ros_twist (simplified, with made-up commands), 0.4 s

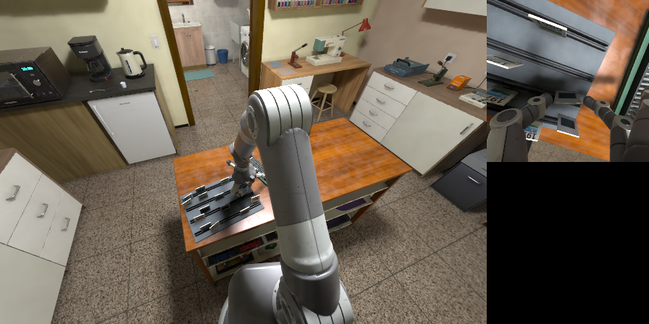R 556 109 59, 3 -5 -100, 66 -75 6, 57, tips 0 -41 176, 30 125 157, 0 39 178, -30 125 157. Camera 20 151 832, 68 -5 -73, -7 -100 0

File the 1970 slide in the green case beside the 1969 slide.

twist: {linear: {x: 0.000, y: 0.000, z: 0.000}, angular: {x: 0.00, y: 0.00, z: 0.00}}
gripper: {position: 0.044}
thumb: {thumb_x: 0.000, thumb_y: 0.016, thumb_z: 0.001}
index: {index_x: 0.000, index_y: 0.000, index_z: 0.000}
middle: {middle_x: 0.000, middle_y: -0.018, middle_z: 0.000}
ring: {ring_x: 0.000, ring_y: 0.000, ring_z: 0.000}
